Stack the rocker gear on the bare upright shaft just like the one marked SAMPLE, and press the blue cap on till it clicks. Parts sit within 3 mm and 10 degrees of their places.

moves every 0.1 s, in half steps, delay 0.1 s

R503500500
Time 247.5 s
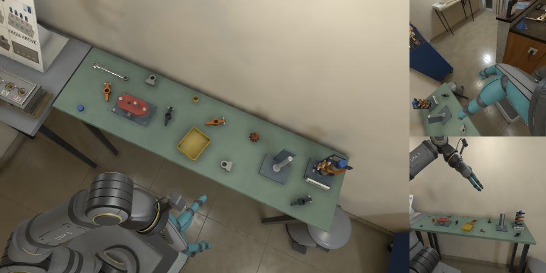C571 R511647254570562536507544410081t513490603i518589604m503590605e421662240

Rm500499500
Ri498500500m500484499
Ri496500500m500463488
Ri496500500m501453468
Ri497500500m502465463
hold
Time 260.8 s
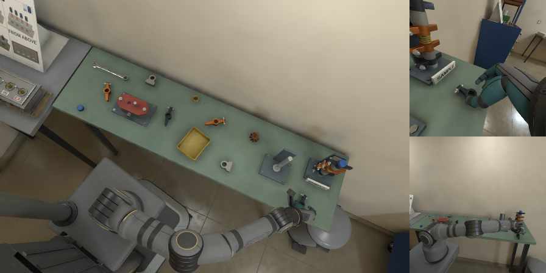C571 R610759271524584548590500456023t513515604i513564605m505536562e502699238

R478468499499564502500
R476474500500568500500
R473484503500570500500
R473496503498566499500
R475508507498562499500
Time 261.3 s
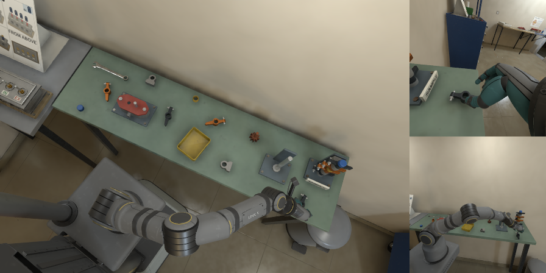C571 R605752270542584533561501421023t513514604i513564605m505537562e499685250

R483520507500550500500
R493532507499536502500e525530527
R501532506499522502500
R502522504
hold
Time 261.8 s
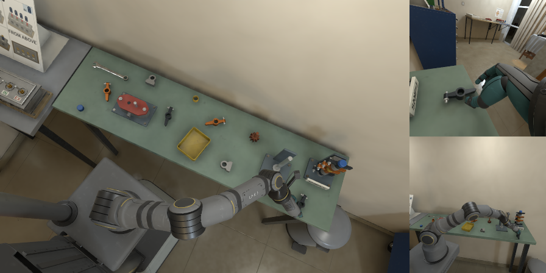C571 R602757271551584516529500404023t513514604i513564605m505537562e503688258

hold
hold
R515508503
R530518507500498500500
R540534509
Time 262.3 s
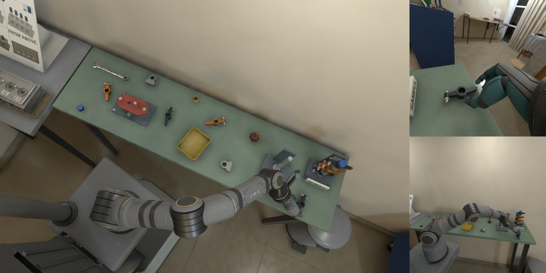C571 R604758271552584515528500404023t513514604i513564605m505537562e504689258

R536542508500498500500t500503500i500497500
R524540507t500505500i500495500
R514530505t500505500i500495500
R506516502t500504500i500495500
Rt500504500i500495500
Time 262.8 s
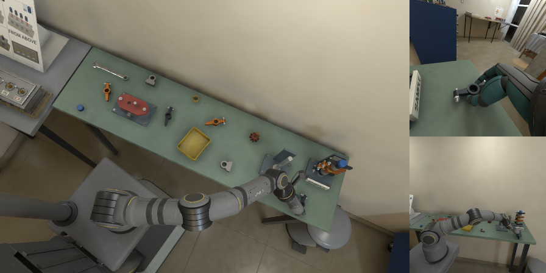C571 R610766273551585516529500404017t513519604i513560605m505537562e508699262

Rt500504500i500495500
Rt500504500i500499500
Rt500503499i500496499
Rt501509498i502489497m500500498
Rt501515496i502483495m500500497
Rt501515496i502484495
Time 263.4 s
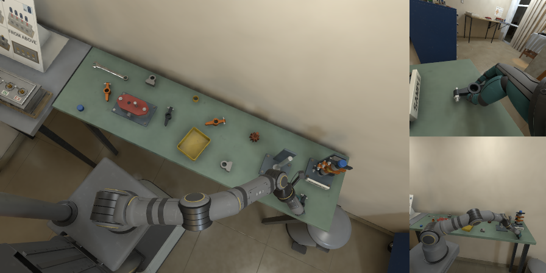C571 R610767273551584516529500404012t513521604i513556605m505537562e509700262

Rt501517495i502484495m500500497
R499496502
R499480502500498500500m500500497
R499460502500496500500
R495434504500488500500
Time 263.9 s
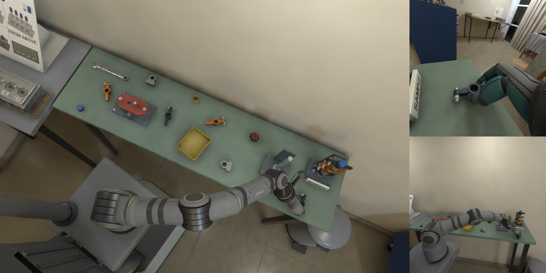C571 R610766273551584516529500404011t512522604i513555605m505537557e508699262

R490416507500476500500m500500498e472442467
R484408516500460500500
R482408522500446500500
R481414526500438500500m500501498
R482420529500434500500
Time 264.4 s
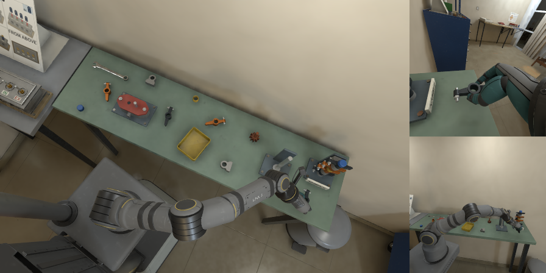C571 R608749275547584526549500413011t512522604i513555605m506537555e502687256

R481426533500432500500
R482430536502430501500e475496438
R482434539500430500500e487516436
R482436539500432500500e497532439
R480440542500432500500
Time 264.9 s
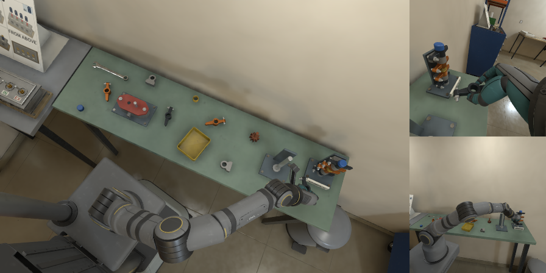C571 R603733283527585545586500448012t512522604i513555605m506538553e495682244

R479442544502432501500
R479446546503430500500
R478450548503430500500
R477456553502430501500
R474462553502432501500
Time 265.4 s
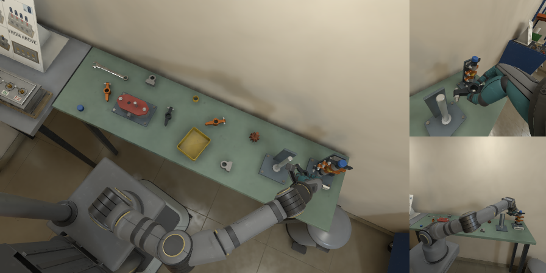C571 R597720293501585553600500498012t512522604i513555605m506538553e498691238

R473474555502438501500
R474486550500446500500
R479504544500462500500
R483516534500474500500
R490516520
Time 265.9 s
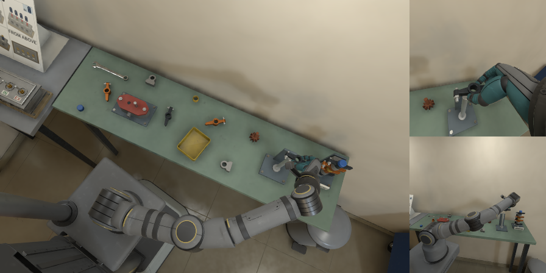C571 R591715304478585548591500542012t512522604i513555605m506538553e506698249

hold
hold
hold
R500506503500498500500
R500514503
R500520503
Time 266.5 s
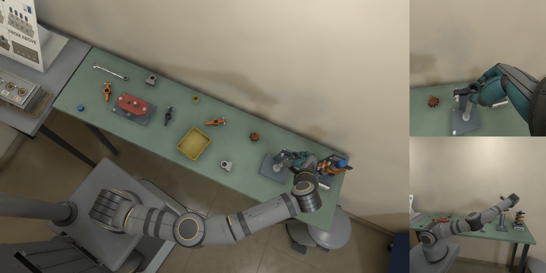C571 R590718307475584547588500547012t512522604i513555605m506538553e506699250

R500520500
R500518500
R500516500
R500512500
R500512500e502514494
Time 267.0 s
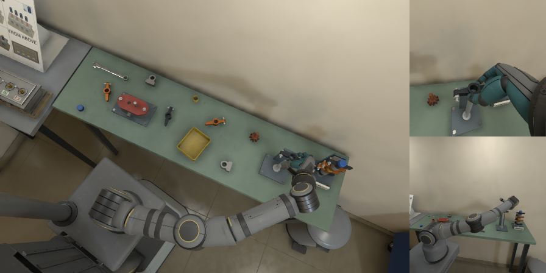C571 R590722307474584547588500547012t512522604i513555605m506538553e507701248

R500516500
R499522502
R499532502
R499542502
R499564502
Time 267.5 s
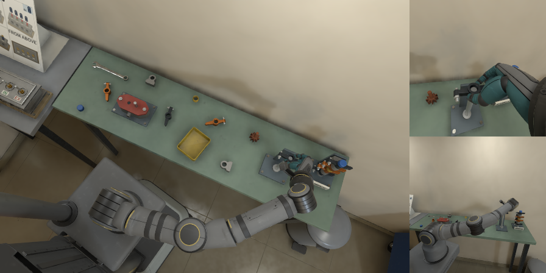C571 R590726307475584547588500547012t512522604i513555605m506538553e507704246

R500586500
R500604500
R500614500
R499602502
R499584502
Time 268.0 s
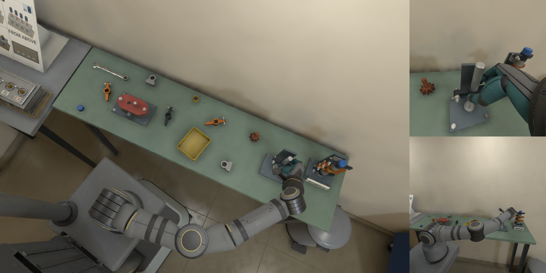C571 R590745307474584547588500547012t512522604i513555605m506538553e507711242

R499558502e502536497
R499540502t503516495e501528498
R500524500e501520498
R500516500
R500510503
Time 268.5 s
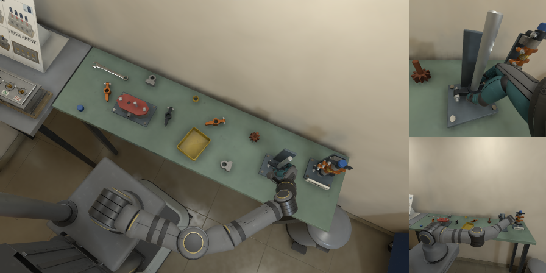C571 R590759307474584547588500547012t513522604i513555605m506538553e507719241

R500508503
hold
R499502502
hold
hold
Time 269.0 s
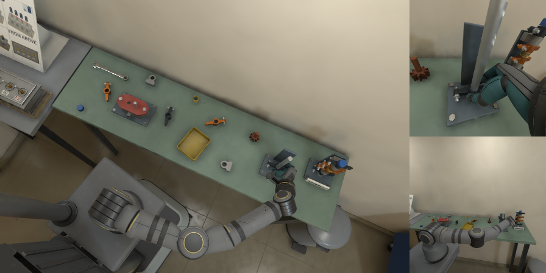C571 R590761307474584547588500547012t513522604i513555605m506538553e507720242

Rt501512497i502488497
Rt500504499i500496499
Rt500499500i500501500
Rt500499500i500501500
Rt500498500i500502500
Rt500498500i500502500
Rt500495500i500505500m500500501
Rt500496500m500499505
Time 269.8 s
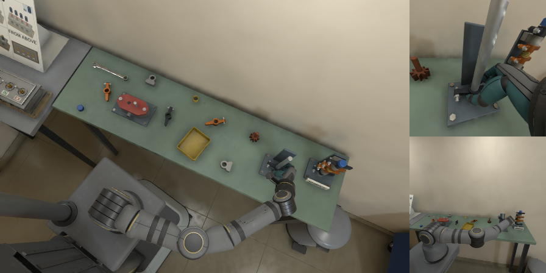C571 R590761307474584547588500547016t513520604i512558605m506538553e507720241

Rt500498500m500500505
Rm500500505
R500496500m500500505
R503484495
R508470489t500497500i500502500
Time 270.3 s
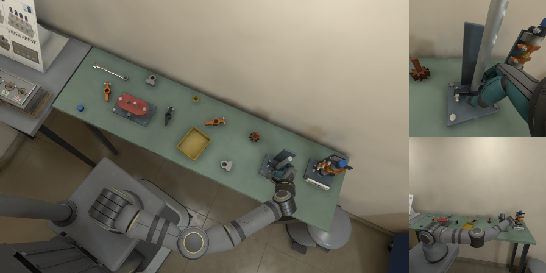C571 R590761307474584547588500547021t513516604i512563606m506537560e507720241

R515458472i500503500
R519454460500504500500
R515460454500514500500
R502466462500528500500
R485474472498544499500
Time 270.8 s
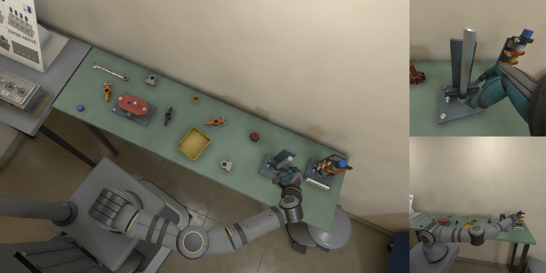C571 R593753301476584548589500545025t513514604i512565605m506537562e507716241

R470476481498558499500
R458480490498566499500
R452486498500570500500
R450490504499570502500e440330560
R449494506500570503500e438330618
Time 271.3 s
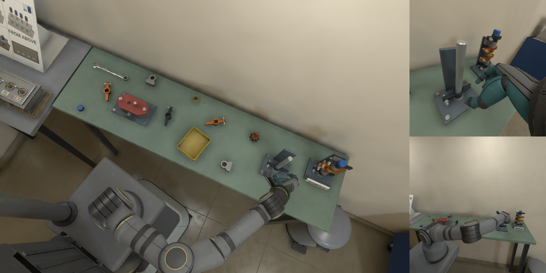C571 R588748296499585552600499503025t513514604i512566605m506537562e495695230

R450492504500570503500e435350663
R453484503500572500500e435388660
R454482506500574500500
R451486509498574499500
R444496516498574499500
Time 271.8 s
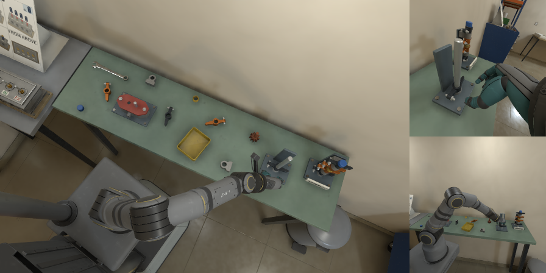C571 R577746297525585546588501452025t513514604i512566605m506537562e482665259

R437502523497574500500
R426508531499574502500
R418512535498574503500
R408516540498574503500
R404518542498572503500
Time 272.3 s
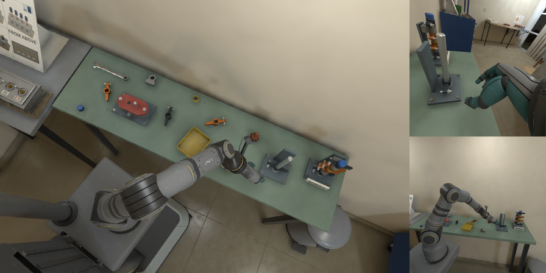C571 R564746300546585525548500412025t513514604i512566605m506537562e478663269

R416518535497560505500e495512575
R436516528497544505500e469504591
R453510525499534504500e451500596
R459506523502530501500e452504584
R462506519500530500500e455510573
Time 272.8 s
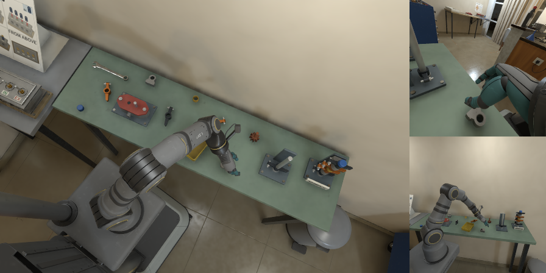C571 R547750306550586504508500400025t513514604i512566605m506537562e475664285

R449514520499538502500e449522584
R434522527499548502500e441538600
R433528531499548502500e442546599
R450534526500540500500e457550580
R472530515500526500500e477538553
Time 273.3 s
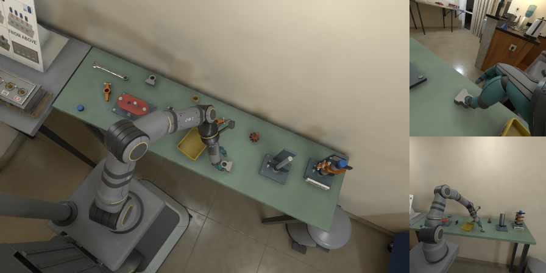C571 R535754311549587489478500403025t513514604i512566605m506537562e464670305

R489518505e491522526
hold
hold
hold
hold
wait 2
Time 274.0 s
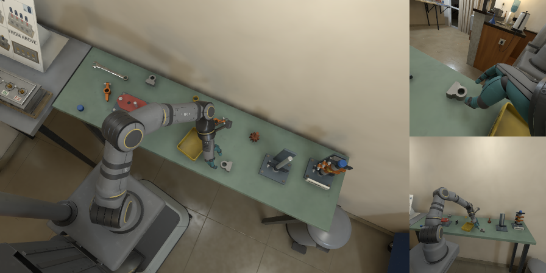C571 R531757313547587483467500406025t513514604i512566605m506537562e461675311

R502500497
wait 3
R503500500
R516508494e503512510
R531518490e508524520
R541532487e511538530
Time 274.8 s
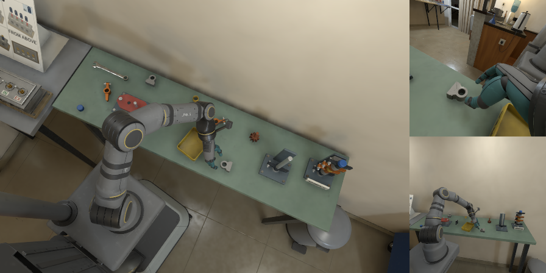C571 R532758312547587483467500406025t513514604i512566605m506537562e461675312

R540540489500498500500t500503500i500497500e512542531
R529540491t500505500i500494500e507538527
R515530496t500505500e503528520
R507516497t500504500i500494500e499516512
Rt500504500i500494500
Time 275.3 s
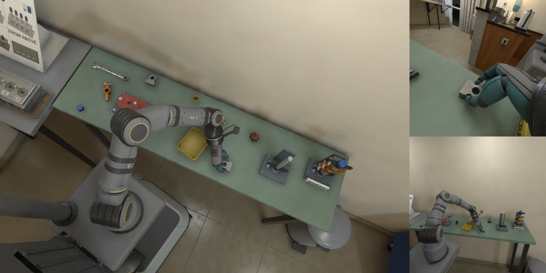C571 R539766310547587483467500406019t513517604i513561606m506537562e463683318

R500502500i500494500
Rt500503500i501494500
Rt499500500i501497499
Rt500507499i501492498m500500499
Rt501514496i502487495m500500497
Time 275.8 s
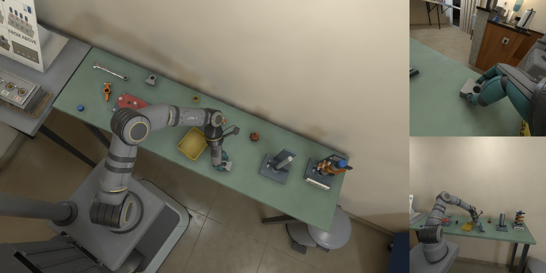C571 R539767310547587484467500405014t513520605i513555606m506537562e463684318

Rt501515496i501487496
Rt501508498i501492498m500500497
R501496498m500500497
R501478498e491492499
R504456498500496500500m500500497e479484495
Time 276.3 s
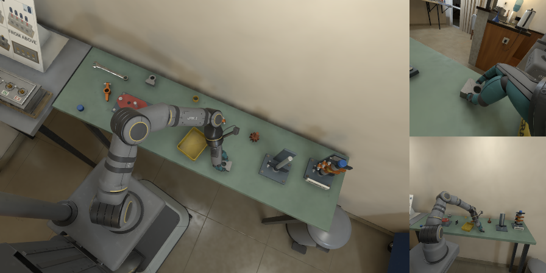C571 R539767310547587484467500405012t513521604i513554605m506537558e463684318

R512428497500482500500e470466483
R526412494500466500500
R541404490500448500500m500500498
R554408487500436500500
R560414484500428500500
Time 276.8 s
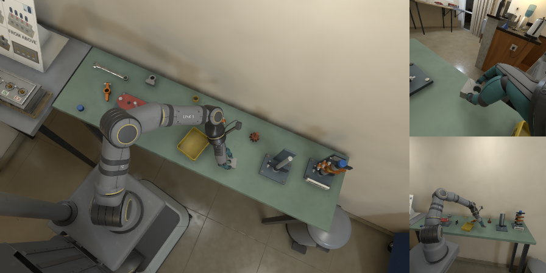C571 R543751309549587493484500401012t513521604i513554605m506537555e457676313

R563418484498426499500t501510498i501490497m500501499
R566420483498426499500t501512497i501488496
R569420486498428499500t502514496i502486495e511448409
R575422485500428500500t502516496i503484495
R580422488500426500500t502518495i503483494
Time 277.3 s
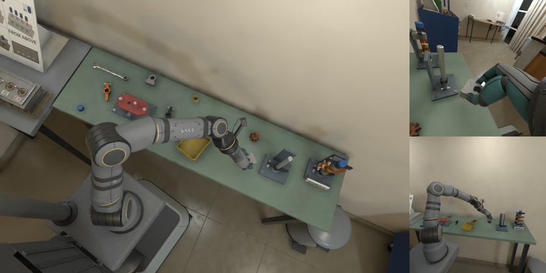C571 R557733307545587519539500408012t513521604i513554605m506538553e456662296

R591426489501426498500t502519494i503482493
R605430491501428498500
R617446495502436497500
R618466501502444497500
R593498510502460497500
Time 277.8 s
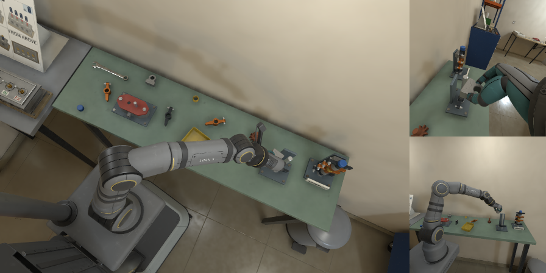C571 R577718306528587540582500442011t514522604i513553605m506538553e467660283

R563520515503476500500
R531524515
R513514509503496500500
Rt500513497i502487496
Rt500507498i501493498m500500499
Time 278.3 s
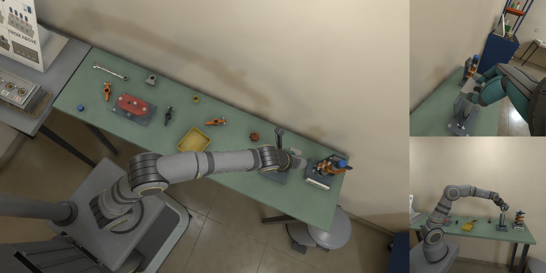C571 R590719308521587545591500459011t514522604i513553605m506538553e480665281

R500500500
hold
R502506501
R503512502500498500500
R503516502
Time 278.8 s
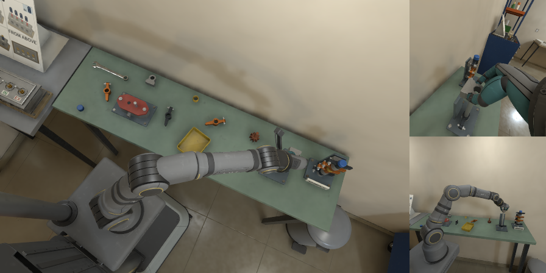C571 R590720308521587546591500459012t513521604i513554605m506538552e480665281

R504514501
R502512501
R500512500
R500516500
R500522500
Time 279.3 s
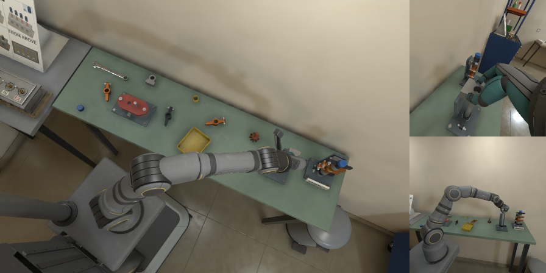C571 R590723308520587546592500460012t513521604i513554605m506538552e481666281

R500534500
R500544500
R501562498
R501582498
R501598498
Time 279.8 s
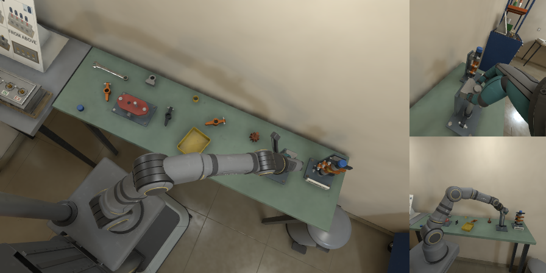C571 R590731308520586546592500460012t513521604i513554605m506538552e483667282

R500604500
R500588500
R500566500t500510498i501492498
R500542500t500509498i501493498
R500528500
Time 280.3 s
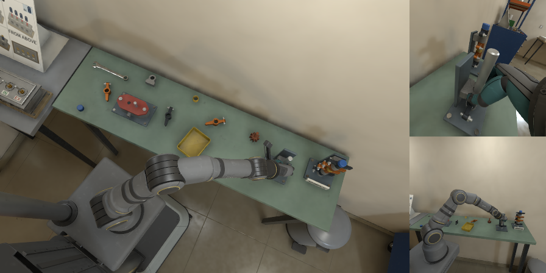C571 R590751308520587546592500460012t513521604i513554605m506538552e489673283

R500520500
R500514500
R500510500
hold
hold
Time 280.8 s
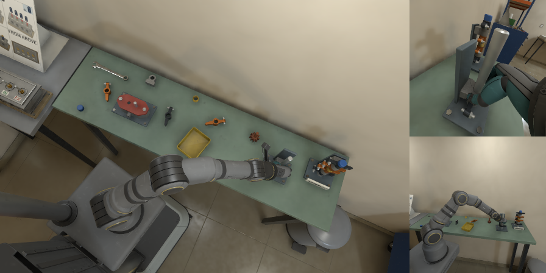C571 R590756308520587546592500460012t513521604i513554605m506538552e491675283

Rt500507499i501494499
Rt500503500i500498500
Rt500499500i500501500
Rt500499500
Rt500498500i500502500
Rt500498500i500502500
Rt500495500i500506500m500500501
Ri500507500m500499505
Rt499498500m500500506
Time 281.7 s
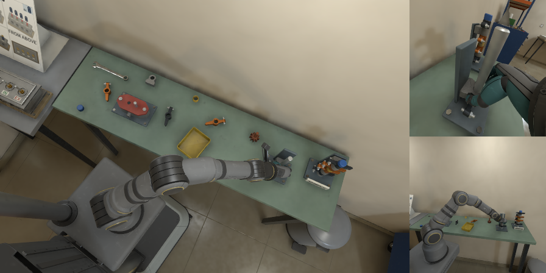C571 R590756308520587546592500460020t513516604i513559605m506538553e491675283

Rm500500505
R500498500m499500505
R499486494
R495470489t500499500i500501500m500499503
R487456471
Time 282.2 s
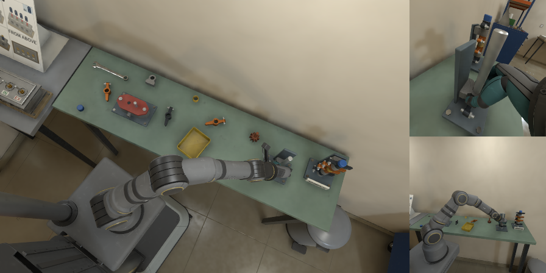C571 R590755308520586546592500460022t513515604i513563605m505537561e491674283

R474450454499502502500i500501500
R457454457499506502500m500500501
R442464478496508502500
R433478511491512506500
R430486533486516510500e428484576
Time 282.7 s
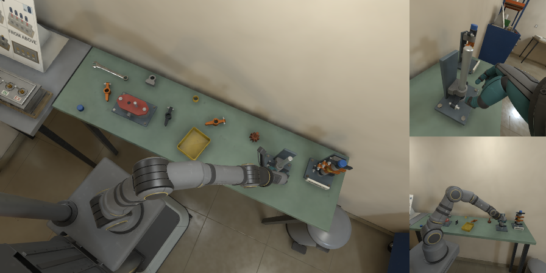C571 R582746301521587544590500457023t513514604i513564605m505537562e482666279

R426490548482518512500e424494586
R419496562478522514500e420506591
R412502575475526514500e418518594
R405508585479526512500
R402512589485524507500
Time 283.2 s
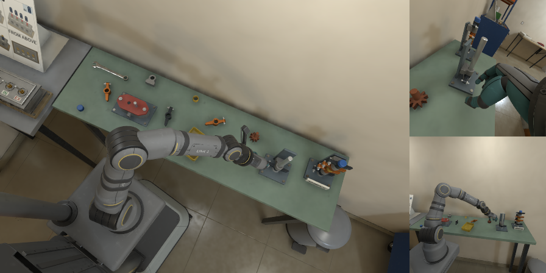C571 R564745312518594528582501443023t513514604i513564605m505537562e466665297

R399516590497518500500
R399520590509514491500
R398522587519512484500
R400526588522510479500
R403530588521510481500
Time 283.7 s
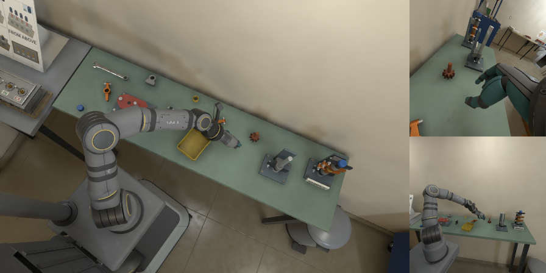C571 R542749332526592529574500433024t513514604i513564605m505537562e446670309

R409534585516508484500
R429540572511506491500
R452540557505504496500
R477530533
hold
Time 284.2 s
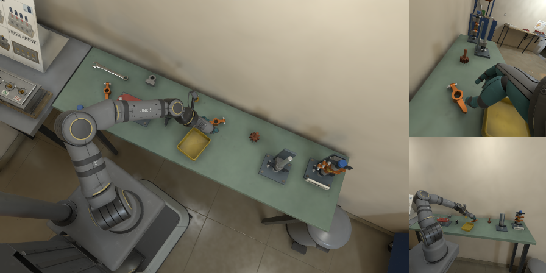C571 R525757348536586536570500429024t513514604i513564605m505537562e428680315

hold
hold
R513508509
R524518522
R531532529
R530540527t500503500i500497500
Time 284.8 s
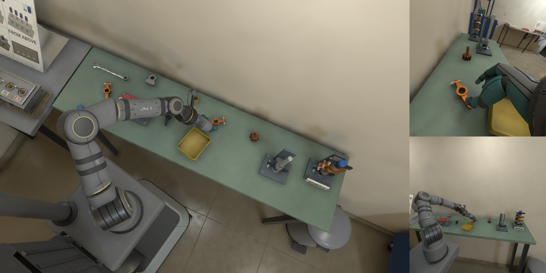C571 R526759351536586535570500429024t513514604i513564605m505537562e429683318

R520540517t500505500i500495500
R511532508i500495500
R505518503t500504500i500495500
Rt500504500i500495500
Ri500495500
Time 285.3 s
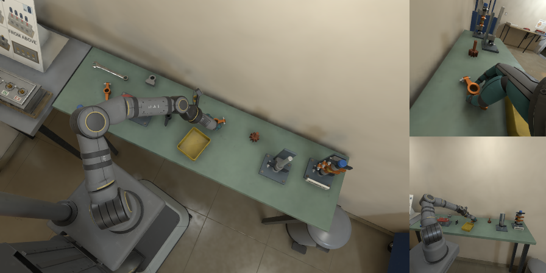C571 R530767355536586535570500429016t513519604i513559605m505537562e434689323

Rt500504500i500497500
Rt500503499i500496499
Rt500509498i501490497m500500498
R501500498t501514496i502484495m500500497
Rt502515496
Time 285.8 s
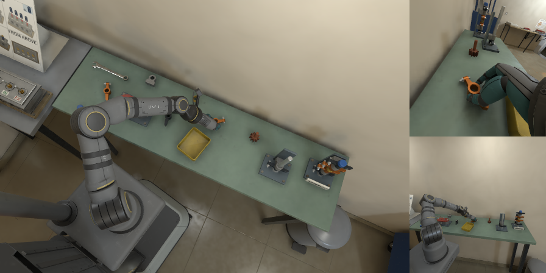C571 R530767355536586535570500429012t513521604i513556605m505537561e434689323

Rt502516495i503484495m500500497
R501498498500498500500
R503492500500494500500m500500497
R503484500500486500500
R503484500500470500500
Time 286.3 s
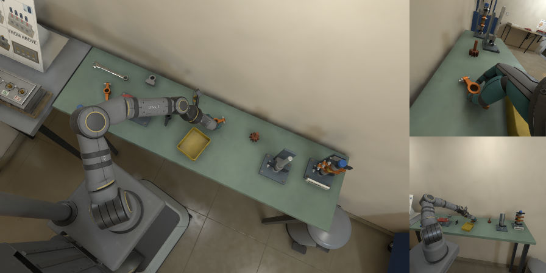C571 R530766355535586536572500430011t513522604i513555605m505537557e434689322

R502488497500454500500m500500498
R505494496500440500500
R508496496500434500500
R508498496502428501500m500500498
R508500496502426501500
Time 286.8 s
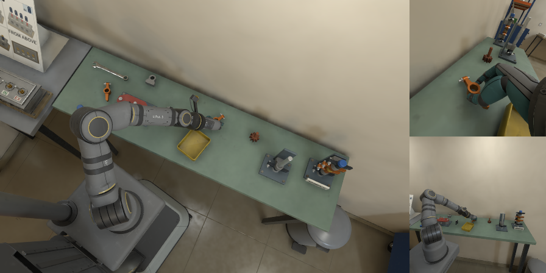C571 R531765355519587546593500463011t513522604i513555605m506537555e438679317

R507498497502426501500e602446440
R506498499500426500500
R504498501502426501500t502515496m500501499
R507498500502428501500
R508500499502434501500
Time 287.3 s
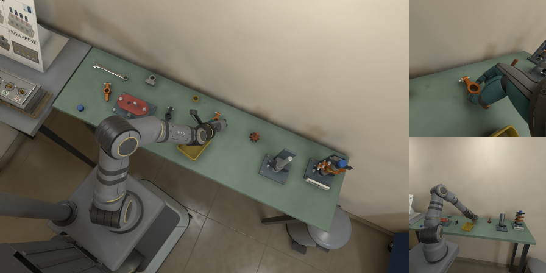C571 R531765355490586549598500519012t513522604i513555605m506537553e459669305

R506502499500444500500e550512489
R504510498499460502500
R503514500499476502500
R501514498
hold
